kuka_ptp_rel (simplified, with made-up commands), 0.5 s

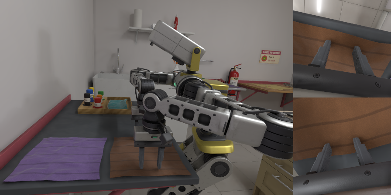R joints 92 -21 -89 88 92 -85 7, 239 200 26, -2 9 -100, 97 22 0, 46. L joints 97 119 -91 143 -88 95 -53, 194 393 27, 0 0 -100, 97 23 0, 46. Torso joints 269. Base. Camera 182 867 363, 8 -97 -25, -99 -10 6

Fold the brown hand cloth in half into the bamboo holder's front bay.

R: PTP_REL {A1 -1.24, A2 -0.02, A3 -1.52, A4 -0.01, A5 -1.13, A6 1.10, A7 0.00}
L: PTP_REL {A1 -1.33, A2 0.08, A3 -2.40, A4 0.00, A5 -2.45, A6 -2.62, A7 -0.68}
